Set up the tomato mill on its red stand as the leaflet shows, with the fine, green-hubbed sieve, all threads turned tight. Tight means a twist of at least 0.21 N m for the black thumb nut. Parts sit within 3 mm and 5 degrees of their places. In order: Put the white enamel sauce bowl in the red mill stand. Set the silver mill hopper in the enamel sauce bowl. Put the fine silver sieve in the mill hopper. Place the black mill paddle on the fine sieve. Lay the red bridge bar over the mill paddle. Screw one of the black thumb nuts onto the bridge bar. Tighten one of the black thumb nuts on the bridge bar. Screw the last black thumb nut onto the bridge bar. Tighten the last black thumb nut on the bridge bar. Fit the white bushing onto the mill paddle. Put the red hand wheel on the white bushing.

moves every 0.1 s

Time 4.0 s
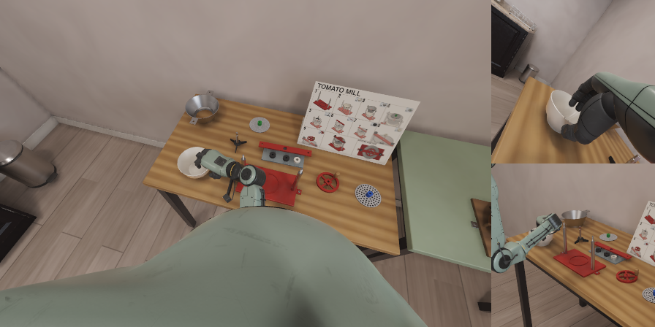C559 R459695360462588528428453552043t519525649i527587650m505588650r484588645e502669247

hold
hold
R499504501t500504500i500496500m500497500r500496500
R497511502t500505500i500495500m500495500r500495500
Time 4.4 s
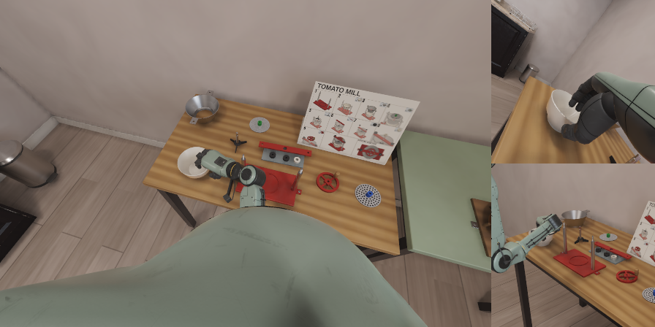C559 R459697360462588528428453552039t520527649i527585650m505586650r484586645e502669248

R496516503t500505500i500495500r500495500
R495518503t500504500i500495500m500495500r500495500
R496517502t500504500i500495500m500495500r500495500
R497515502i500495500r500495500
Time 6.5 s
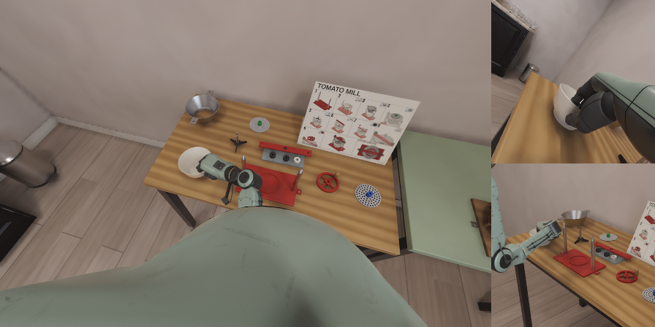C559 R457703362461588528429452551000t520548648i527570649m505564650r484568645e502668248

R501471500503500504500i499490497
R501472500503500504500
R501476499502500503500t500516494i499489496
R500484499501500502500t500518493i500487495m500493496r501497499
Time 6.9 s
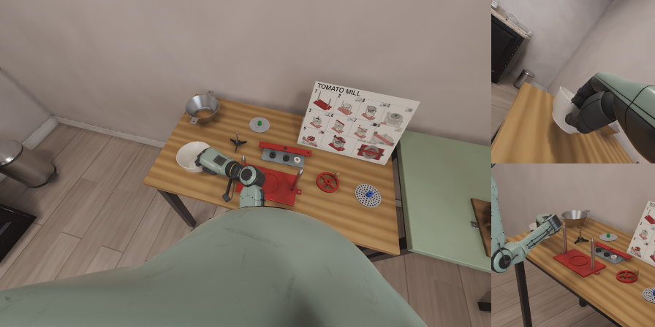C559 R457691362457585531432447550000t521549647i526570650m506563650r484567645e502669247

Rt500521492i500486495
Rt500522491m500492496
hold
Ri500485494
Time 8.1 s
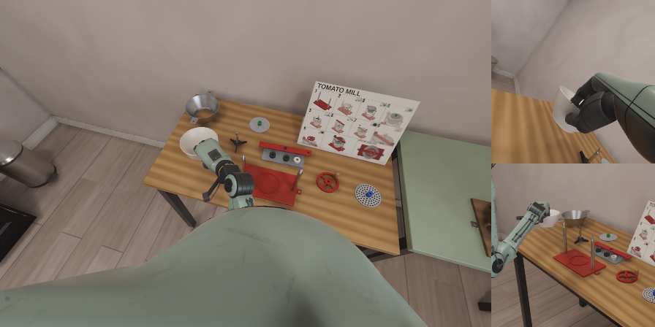C559 R461673362473584547454445570000t521549648i527569649m505563650r484567645e503668236

R512481501502517500500t499521492r500497499
R513482502502518499500
R514485503501518499500
R515487503501518499500
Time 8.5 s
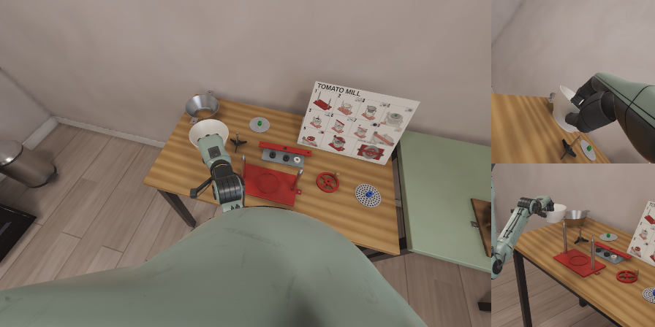C559 R467665364487583554474445579000t521549648i527569649m505563650r484566645e505668233

R517488503502518499500
R518488503502518499500
R519488501501518499500
R520488499501518499500
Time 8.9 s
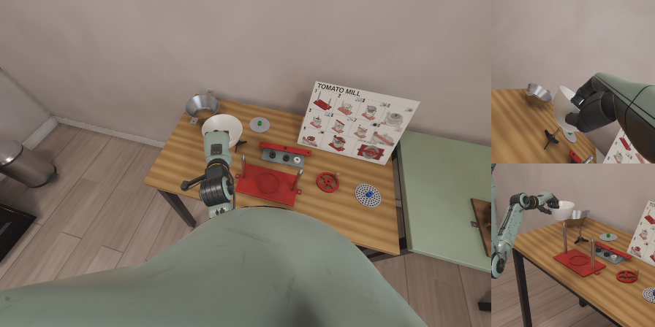C559 R476660365503582557496443582000t521549648i527569649m505563650r484567645e506668235

R521487497502518498500
R522487495501518498500t498521491
R521488494500518499500
R518489494500518499500
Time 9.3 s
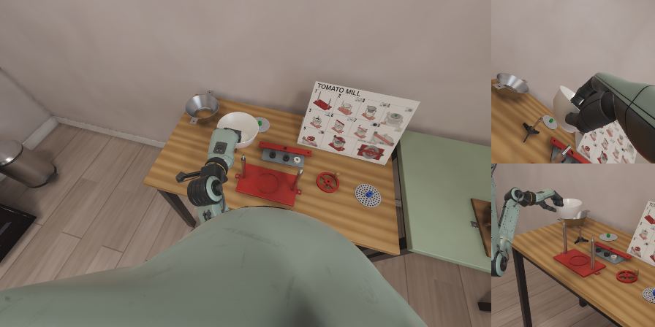C559 R486654362519581555518442579000t521549648i527569649m505563650r484567645e505668239

R516490494501518498500
R514492494501518498500
R513492494500518498500
R514491493500518498500
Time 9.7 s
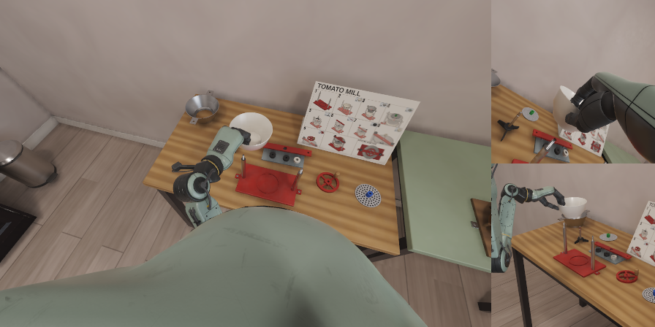C559 R492650360533580551536440572000t521549648i527569649m505563650r484567645e502669245

R515490492500518499500
R516490490500518499500t497520491r500496498
R518489488500518498500
R519488487499518499500
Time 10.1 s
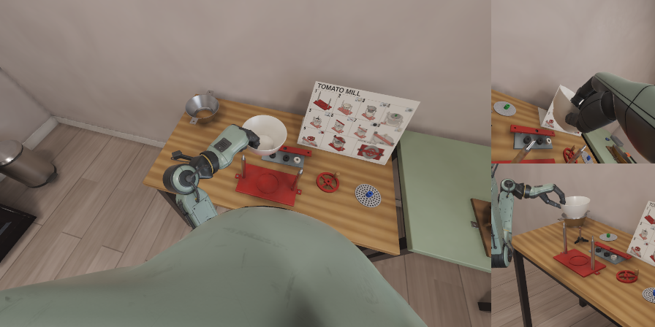C559 R501644354547578540555438556000t520549648i527569649m505562650r484566645e498668253

R518489488499515499500
R515491490499511499500
R509494493499507499500
hold
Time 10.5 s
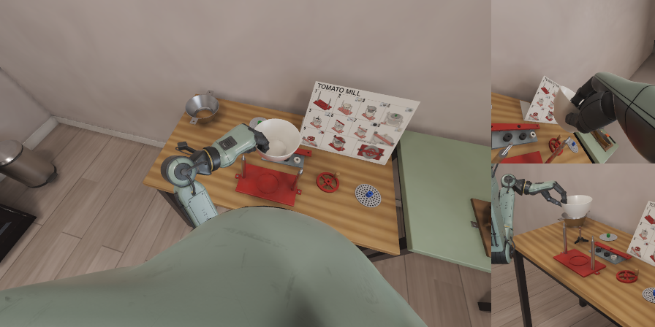C559 R507640349554579531564438546000t520549648i527569649m505562649r484566645e495668257

hold
R500500500500500499500
R500503500
R500510500500500499500e500509499
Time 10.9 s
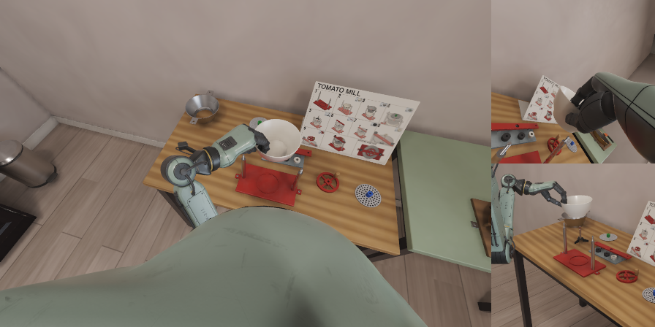C559 R508640349554578530564438546000t520549648i527569649m505562649r484566645e495668257

R500517500e500518500
R500522500e501522499
R500524500e501521498
R500523499t496520492i499485494r501497499e501521498
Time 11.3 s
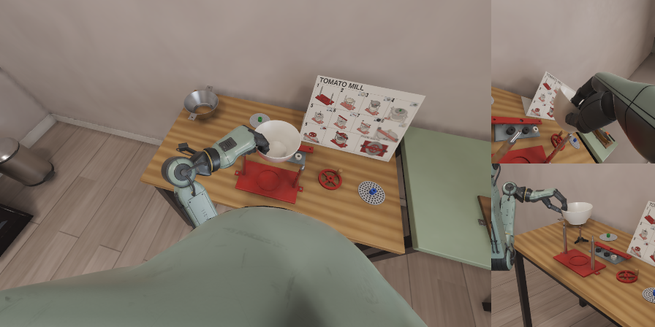C559 R508641349555578530563438546000t520549648i527569649m505562649r484566645e495668256

R500517499e499520502
R500508500e497515505
hold
hold
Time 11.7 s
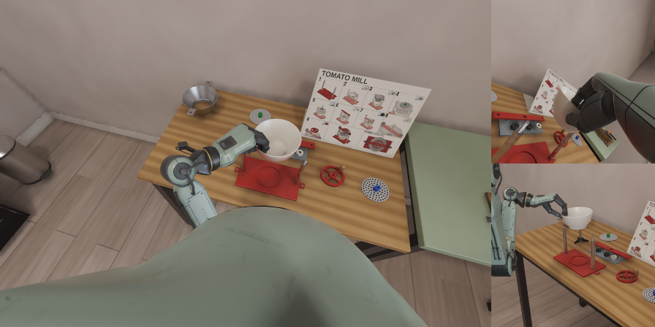C559 R508639349555578530563438546000t520549648i527569649m505562649r484566645e495668258

hold
hold
R500502500
R500513500
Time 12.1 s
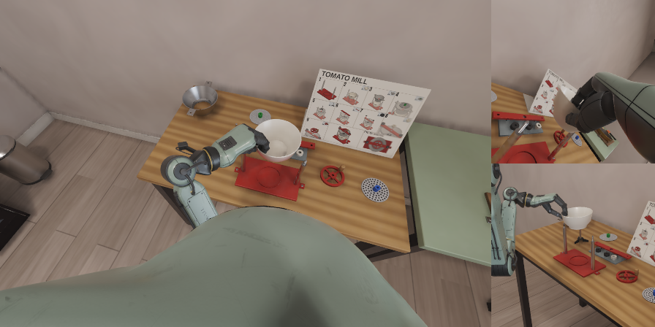C559 R508640349554578530563438546000t520549648i527569649m505562649r484566645e495668257

R500527500
R500539499
R500547499
R500550500
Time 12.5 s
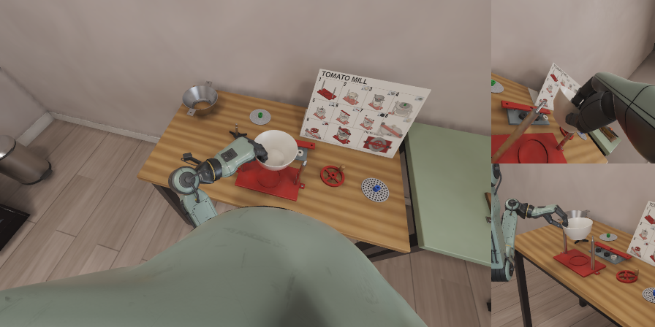C559 R508657349555578530563438546000t520549648i527569649m505562649r484566645e500668249

R500550500
R500548500
R500544500
R500534499
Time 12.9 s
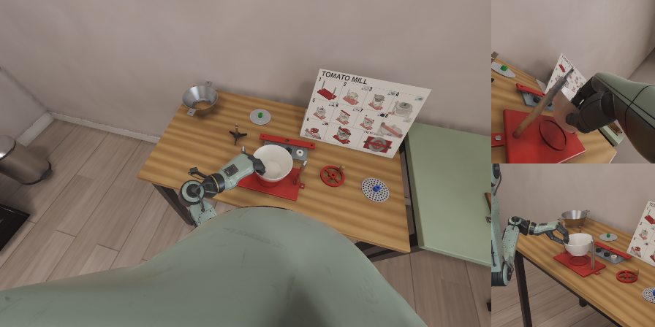C559 R508678350555578530563438546000t520549648i527569649m505562649r484566645e504668243

R500523499
R500511500t496519492m501492495
hold
hold
